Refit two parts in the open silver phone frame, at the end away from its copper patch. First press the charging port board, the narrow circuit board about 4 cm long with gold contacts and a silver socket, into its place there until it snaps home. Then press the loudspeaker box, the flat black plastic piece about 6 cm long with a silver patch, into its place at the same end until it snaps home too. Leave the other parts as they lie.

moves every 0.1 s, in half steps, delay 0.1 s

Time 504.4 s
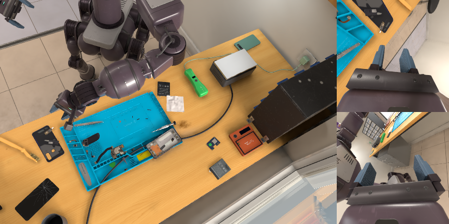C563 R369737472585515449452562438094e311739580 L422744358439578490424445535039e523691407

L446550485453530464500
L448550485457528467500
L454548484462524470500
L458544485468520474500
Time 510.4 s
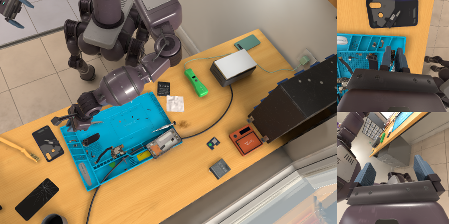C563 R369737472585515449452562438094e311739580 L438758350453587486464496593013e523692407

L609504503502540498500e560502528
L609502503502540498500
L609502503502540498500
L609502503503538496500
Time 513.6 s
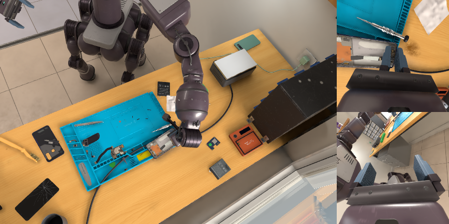C563 R369737472585515449452562438094e311739580 L542765356483586548579483558013e542700417

L497506504
hold
hold
L500502500
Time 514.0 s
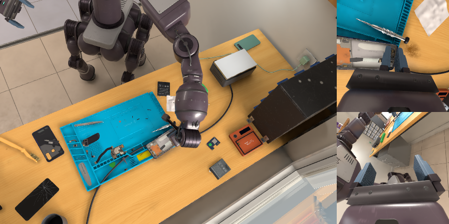C563 R369737472585515449452562438094e311739580 L541766357483586549579482558013e542700417

hold
hold
hold
hold
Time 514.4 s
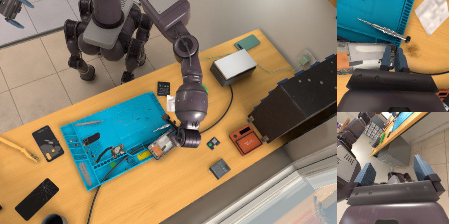C563 R369737472585515449452562438094e311739580 L541766357483586549579482558013e542700417

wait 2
L500496500
L500492500
L500488500
L500486500
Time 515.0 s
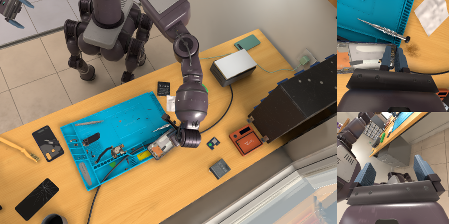C563 R369737472585515449452562438094e311739580 L541765357483586549579482558013e542700417

L500488498
L500492498
hold
hold
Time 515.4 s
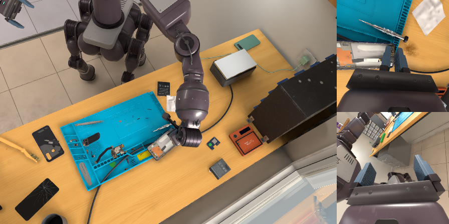C563 R369737472585515449452562438094e311739580 L541763357483586549579482558013e542699417

hold
L500500500506496503500
L498498500513492508500
L494498499518488511500
L494498497519488509500
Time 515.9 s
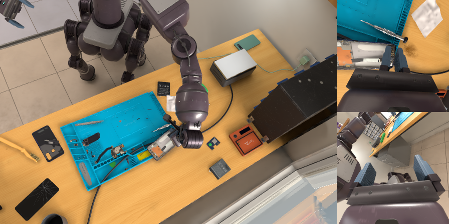C563 R369737472585515449452562438094e311739580 L541763357478582553578482560013e540701415

L496502501517490509500
L495502505511494506500
L497500504e460514487
L502496502e481504493
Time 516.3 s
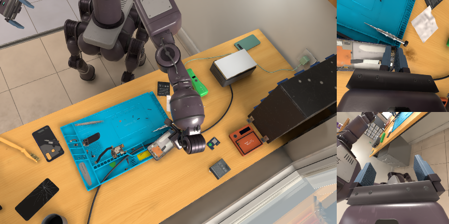C563 R369737472585515449452562438094e311739580 L540763357471576558575480563013e526707409

L496498501502500500500
hold
hold
L500500500
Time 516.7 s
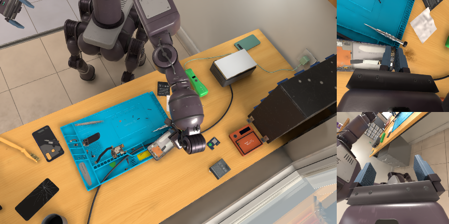C563 R369737472585515449452562438094e311739580 L540762357470575559575480563013e523708409

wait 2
L503502496497498495500e546478514
L501502496491498492500e573462524
L504500499489498492500
L501500496489500494500
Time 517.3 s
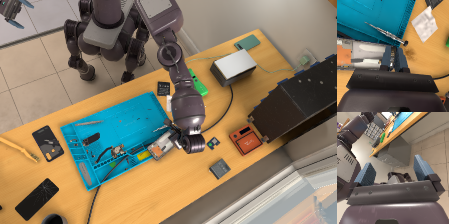C563 R369737472585515449452562438094e311739580 L540763356472577557574479564013e530704411

L503506496491500494500
L503508496
hold
hold
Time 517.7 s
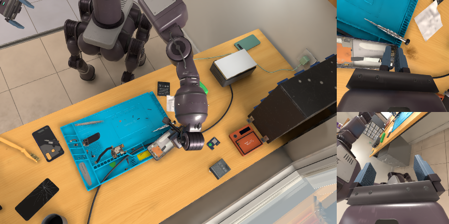C563 R369737472585515449452562438094e311739580 L540764356475582552573480565013e536701413

L500502500
hold
hold
hold
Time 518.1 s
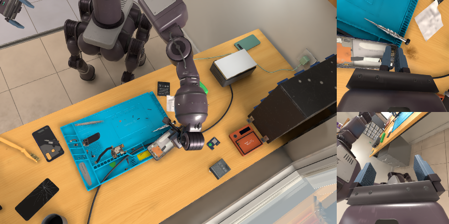C563 R369737472585515449452562438094e311739580 L540764356475582552573481565013e536701413

L502504500500498498500
L502506502499498496500
L502506502
L502502500
L500502500
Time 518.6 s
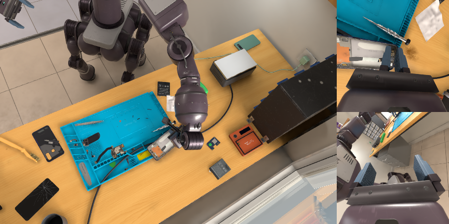C563 R369737472585515449452562438094e311739580 L541764356476582552572479566013e537701414

hold
L500502500
hold
hold
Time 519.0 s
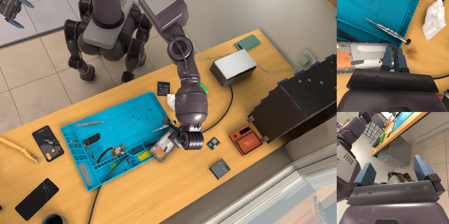C563 R369737472585515449452562438094e311739580 L541765356476582551572480566010e537701414

hold
hold
hold
hold
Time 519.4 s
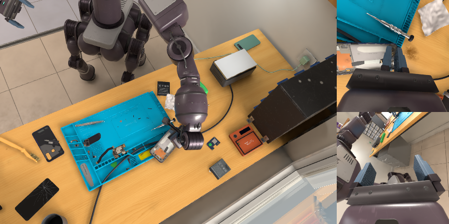C563 R369737472585515449452562438094e311739580 L541765356476582552572480566010e537701414

hold
hold
hold
hold
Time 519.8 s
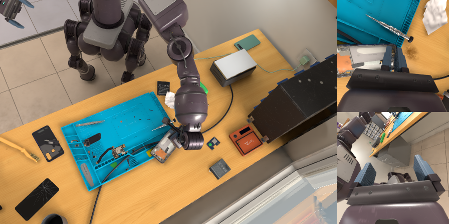C563 R369737472585515449452562438094e311739580 L541765356476582552572480566010e537701414

hold
hold
hold
hold
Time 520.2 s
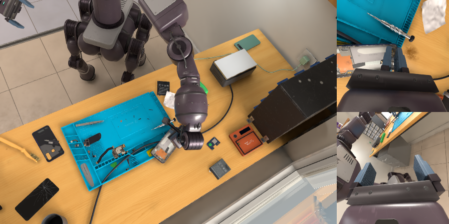C563 R369737472585515449452562438094e311739580 L541765356476582552572480566010e537701414

hold
hold
hold
hold
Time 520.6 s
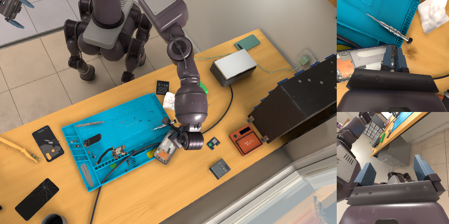C563 R369737472585515449452562438094e311739580 L541765356476582552572479566010e537701414

hold
hold
hold
hold
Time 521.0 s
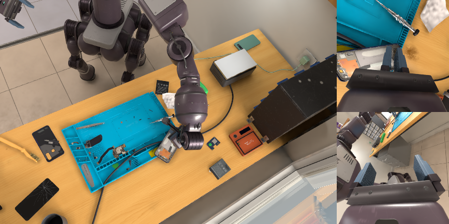C563 R369737472585515449452562438094e311739580 L541765356476582552572480566010e537701414

hold
hold
hold
hold
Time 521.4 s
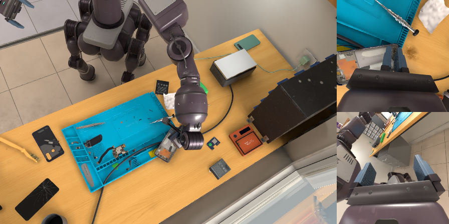C563 R369737472585515449452562438094e311739580 L541765356476582551572480566010e537701414

hold
hold
hold
hold
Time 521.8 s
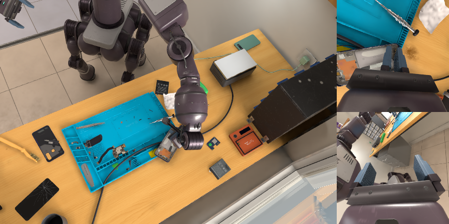C563 R369737472585515449452562438094e311739580 L541765356476582552572480566010e537701414

hold
hold
hold
hold
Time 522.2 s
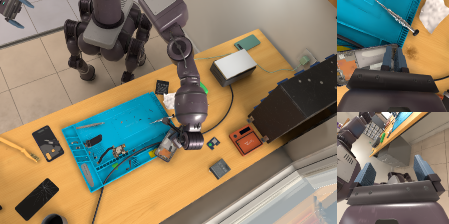C563 R369737472585515449452562438094e311739580 L541765356476582552572480566010e537701414

hold
hold
hold
hold
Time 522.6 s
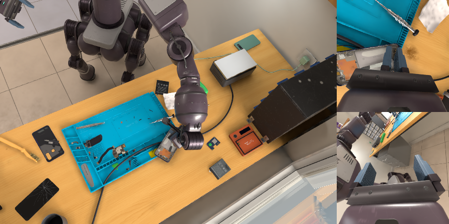C563 R369737472585515449452562438094e311739580 L541765356476582551572480566010e537701414

hold
hold
hold
hold
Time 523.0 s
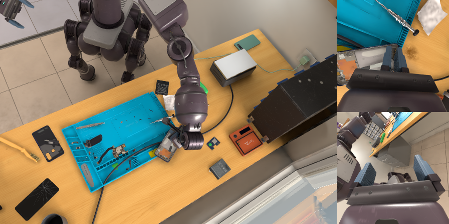C563 R369737472585515449452562438094e311739580 L541765356476582551572480566010e537701414

hold
hold
hold
hold
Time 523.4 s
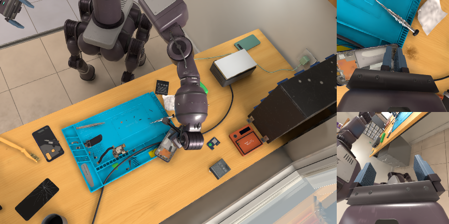C563 R369737472585515449452562438094e311739580 L541765356476582551572480566010e537701414

hold
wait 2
L500500500
L500498500
L500494500
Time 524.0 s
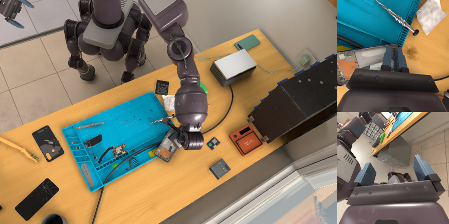C563 R369737472585515449452562438094e311739580 L541765356476582552572480566010e537701414

L500492500
L500492502498496500500
L500494502496492501512
L501492504491484505500
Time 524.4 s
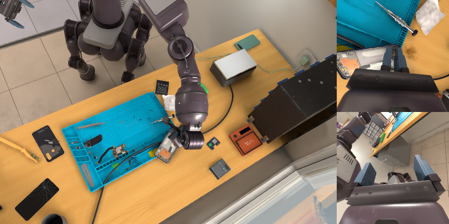C563 R369737472585515449452562438094e311739580 L541764357476583550571480567010e540699415

L501492506485478506500
L503492509483472507500
L501496508483472507500
L499498504485476508500
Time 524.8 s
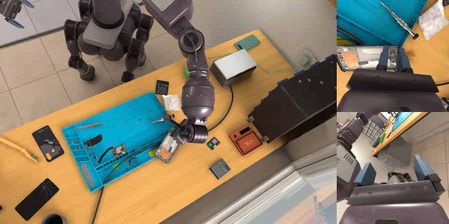C563 R369737472585515449452562438094e311739580 L541763358468586540562488577022e548695421

L499500504489480504500
L502498502493488503500
hold
L500500500
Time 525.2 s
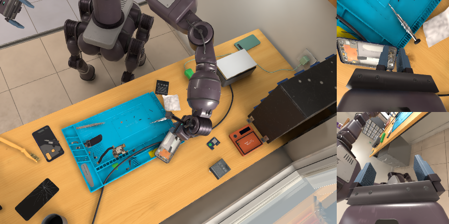C563 R369737472585515449452562438094e311739580 L541762359460588528551496586022e556692427

hold
hold
L500500500500500500484
hold
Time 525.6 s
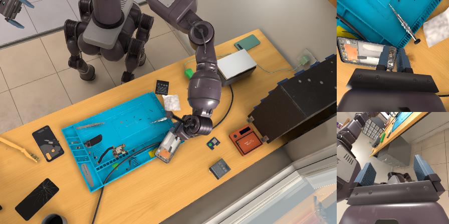C563 R369737472585515449452562438094e311739580 L541762359460587527551497586022e556692427

hold
hold
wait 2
L492500501506500501500
L482498501515500505500
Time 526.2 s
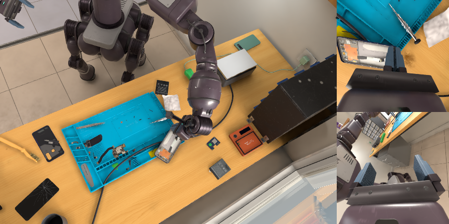C563 R369737472585515449452562438094e311739580 L541762359460587527551496586003e556692427

L478500500519500505500
L486504498
L496506499
L500508500
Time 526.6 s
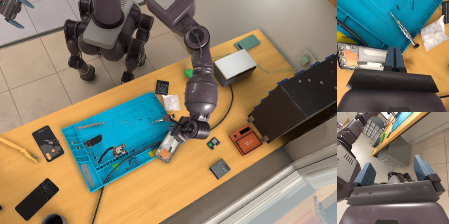C563 R369737472585515449452562438094e311739580 L538763359458583536551490585003e552695424

hold
hold
hold
L502498502
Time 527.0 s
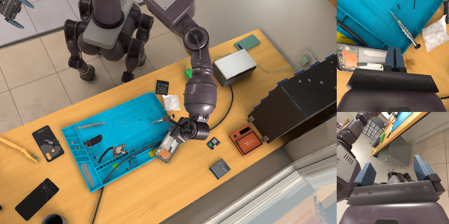C563 R369737472585515449452562438094e311739580 L538764359458583536551490585003e551695423

L503500505
hold
L502500502
hold
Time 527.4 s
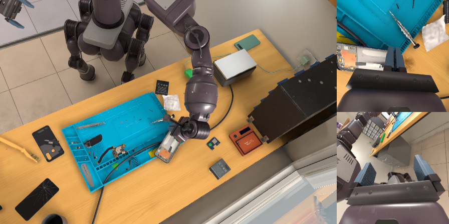C563 R369737472585515449452562438094e311739580 L538763359458583535551490585003e552695424

L500498500
L500494500
L500490500
L500490502
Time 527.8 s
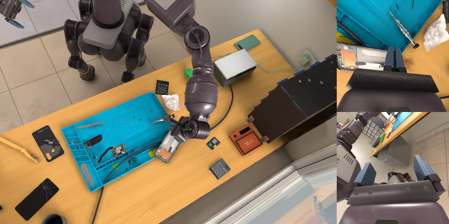C563 R369737472585515449452562438094e311739580 L538763359458583535551490585003e552695424

L507494497500500500517
L520500491
L524504490
L515504494
